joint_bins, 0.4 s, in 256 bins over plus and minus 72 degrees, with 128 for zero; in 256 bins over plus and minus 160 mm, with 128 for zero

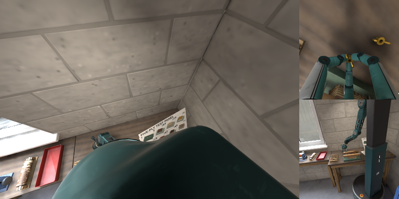R joints -14 14 50 46 -51 96, 430 150 23, 0 1 -100, -29 -96 -1, 12, tips 0 -12 150, 13 8 151, -13 7 151. Torso joints 835. Base. Camera 83 -47 968, 41 -37 -83, -66 -75 0

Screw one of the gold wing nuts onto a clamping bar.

128 124 149 124 98 119 18 128 128 128 128 128 128 129 127 127 128 128 128 128
